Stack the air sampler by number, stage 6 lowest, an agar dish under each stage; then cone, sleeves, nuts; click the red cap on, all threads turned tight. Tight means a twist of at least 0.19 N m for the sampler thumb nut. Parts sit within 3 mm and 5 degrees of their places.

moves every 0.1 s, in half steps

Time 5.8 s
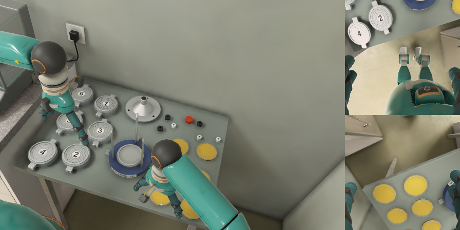C546 R515701349500600500417500556126t500425646i512574647m488574647e560655291 L447661379500600500583500444126t500575645i512426647m488426647e378621401

hold
B503498505
B512491519
B524483537
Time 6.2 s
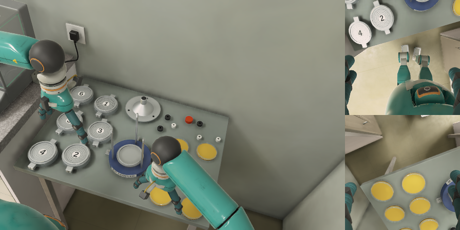C546 R515700353500600500415500553126t500425646i512574647m488574647e562655295 L446661381501600500585499447126t500575645i512426647m488426647e377621401

B534477552
B540474560
B542473562
B539474559
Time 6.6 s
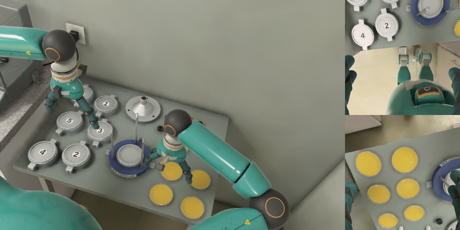C546 R522701377500600500407500537126t500425646i512574647m488574647e577655326 L449662393500600500593500462126t500575645i512426647m488426647e377621400

B531479549
B521486533
B509494515
hold
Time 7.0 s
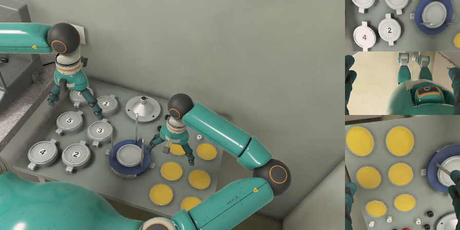C546 R523701389499600500404500529126t500425646i512574647m488574647e583655347 L449662398500600500596500470126t500575645i512426647m488426647e376621399

hold
hold
hold
hold
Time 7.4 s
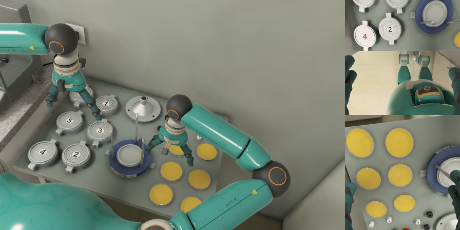C546 R522701388500600500405500530126t500425646i512574647m488574647e583655346 L449662397500600500595500470126t500575645i512426647m488426647e376621398

hold
hold
R499508497500496500500t500507500i500493500m500493500
R498518495500488500500t500512500i500488500m500488500
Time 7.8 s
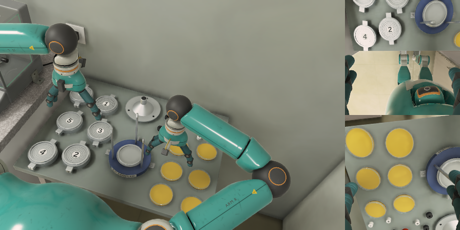C546 R522702388500600500404500527123t500429646i512569647m488569647e583655346 L449661397500600500595500470126t500575645i512426647m488426647e376621398

R499532488500478500500t500511500i500489500m500489500
R497542483500470500500t500509499i500490499m500490499
R496552480500466500500t500507500i500496500m500496500
R496556480500464500500i500496500m500496500
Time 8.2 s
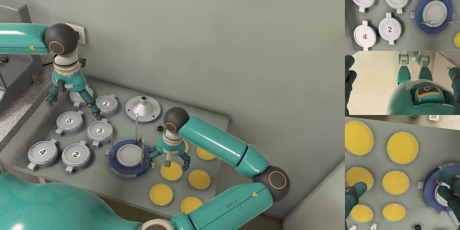C546 R521712384500600500400500505100t500441646i512558647m488558647e585659345 L449661397500600500595500470126t500575645i512426647m488426647e376621398

R496558479500462500500t500502502i500494501m500494501
R495556478500460500500t500497500i500498500m500498500
R495556478500462500500t500501500i500498500m500498500
R494556480500462500500t500515500i500489500m500489500
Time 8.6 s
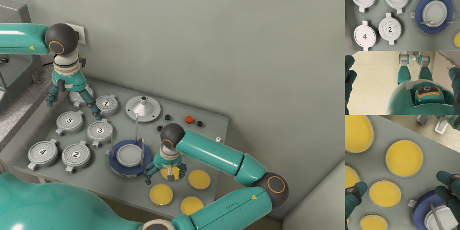C546 R520724380500600500403500477095t500442646i512554647m488554647e586665344 L449661397500600500595500470126t500575645i512426647m488426647e376621398

R496554480501464498500t500502499i500501499m500501499e506522496
R496548480500468500500e504518495
R498536486500476500500
R499524493500484500500i500503500m500503500
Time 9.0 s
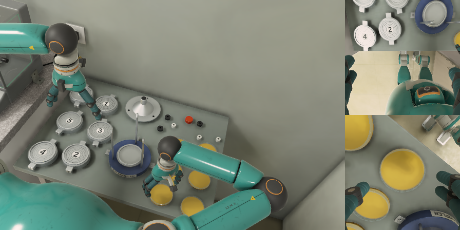C546 R520733376500600500410500456094t500444646i512555646m488555646e587670343 L449661397500600500595500470126t500575645i512426647m488426647e376621398

R500512496
R501502498500498500500
hold
hold
R500508500
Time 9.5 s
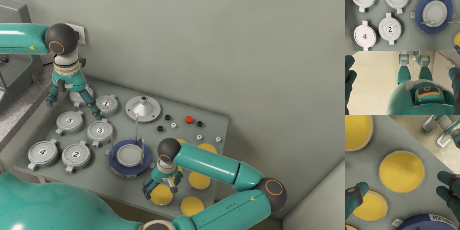C546 R520734376500600500411500455096t500443645i512556647m488556647e587671343 L449661397500600500595500470126t500575645i512426647m488426647e376621398

R500518500
R500534500
R500542500
R501536498
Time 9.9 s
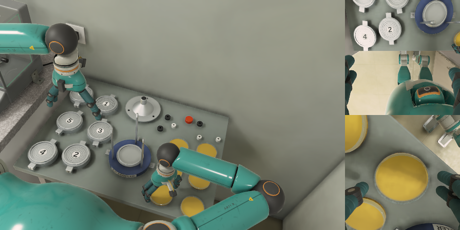C546 R520741376500600500411500455096t500443645i512556647m488556647e587675343 L449661397500600500595500470126t500575645i512426647m488426647e376621398

R501524498
R500512500
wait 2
R500500500
Rt500506500i500496500m500496500
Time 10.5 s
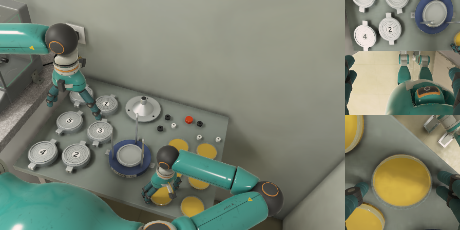C546 R520743376500600500411500455095t500443645i512556647m488556647e587676343 L449661397500600500595500470126t500575645i512426647m488426647e376621398

Rt500514500i500488500m500488500
Ri500488500m500488500
Rt500499500i500499500m500499500
Rt500500501i500500501m500499500
Rt500505500i500497500m500497500
R500498500t500509500i500493500m500493500 L499502502
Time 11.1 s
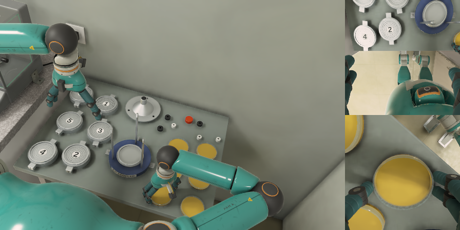C546 R520743375500600500411500455080t500451646i512549647m488549647e587676343 L449661397500600500595500470126t500575645i512426647m488426647e376621398

R500488500t500509499i500492499m500492500 L498508510
R500472500i500492500m500492500 L495518522500502500500
R500448500t500509500m500492500 L489532543500504500500
R497424501500498500500t500509500i500493500 L485548563500504500500
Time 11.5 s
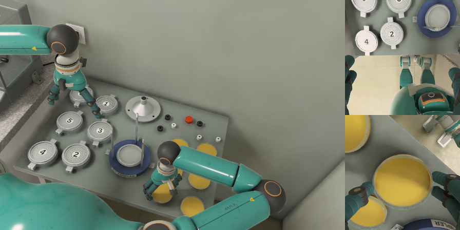C546 R520735375500600500411500455079t500451646i512547647m488548647e587673343 L447667404500600500595500468126t500575645i512426647m488426647e375624400

R496408505498496499500 L481558577500506500500
R493400506498494499500e490442507 L478562582500506500500
R490398508500490500500 L478562582500506500500
R487398514500484500500 L478564582501506498500
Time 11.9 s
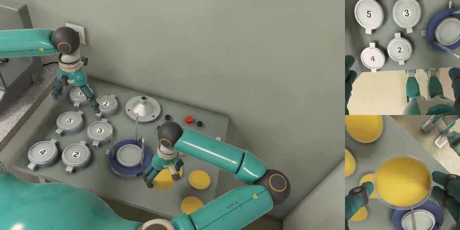C546 R518714377500600500414500449079t500451646i512547647m488548647e586662344 L442680421500600499593500464126t500575645i512426647m488426647e371633404

R482402520498478499500 L477564584501506498500e490532513
R475404526498472499500 L479562585502506501500e496530514
R467414534500464500500 L480562583502506501500e504526515
R462426540500458500500 L480564583500508500500
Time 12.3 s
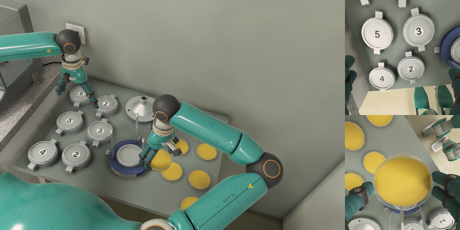C546 R512694383500600500428500431079t500451646i512547647m488548647e579654351 L438694440500600499592500460126t500575645i512426647m488426647e370640407

R460442546500454500500e454462543 L479564585501508498500
R459460547500452500500e455462537 L477566584503506499500
R460476546500452500500e457468533 L480562583503506499500
R458488545500452500500e455482537 L480562583502506501500
